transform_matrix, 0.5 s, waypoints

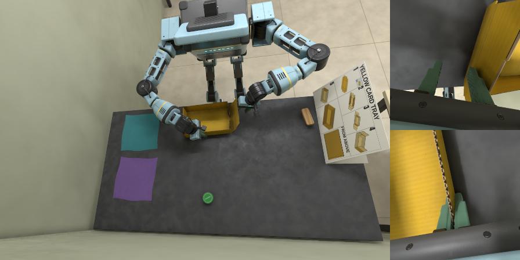R 579 -109 818, -3 40 -91, 100 5 -1, 2. L 463 115 870, 2 -38 -93, 3 -92 38, 43. Base. Camera 1021 102 2036, -36 -20 -91, -2 98 -21
right matrix: -0.041 0.999 -0.031 0.579 0.914 0.050 0.403 -0.109 0.404 -0.012 -0.915 0.818; gripper: 0.002
left matrix: 0.999 0.029 0.019 0.463 0.034 -0.925 -0.379 0.115 0.006 0.379 -0.925 0.870; gripper: 0.043
base: 0.000 0.000 0.000

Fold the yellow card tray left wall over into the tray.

right matrix: -0.041 0.999 -0.032 0.579 0.914 0.050 0.403 -0.109 0.404 -0.012 -0.915 0.816; gripper: 0.000
left matrix: 0.999 0.024 0.028 0.464 0.036 -0.765 -0.643 0.126 0.006 0.644 -0.765 0.879; gripper: 0.054
